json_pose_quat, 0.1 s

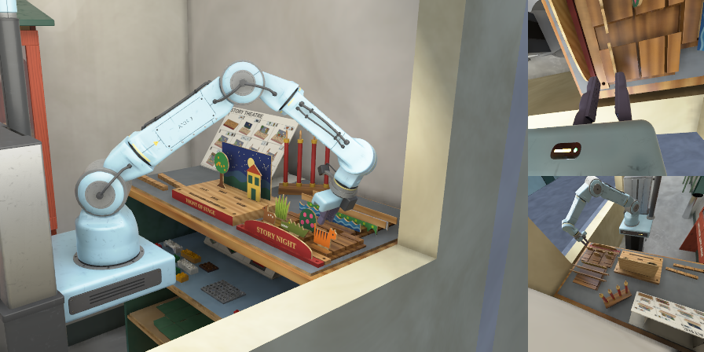R 533 -292 113, 1 42 -91, 100 -2 0, 23. Camera -467 -1150 603, 64 71 -28, 75 -67 1
{"arm": {"position": [0.533, -0.292, 0.113], "rotation": [0.149, -0.697, -0.685, -0.153], "gripper": 0.023}}

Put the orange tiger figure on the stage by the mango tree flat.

{"arm": {"position": [0.532, -0.295, 0.112], "rotation": [0.149, -0.696, -0.684, -0.155]}}
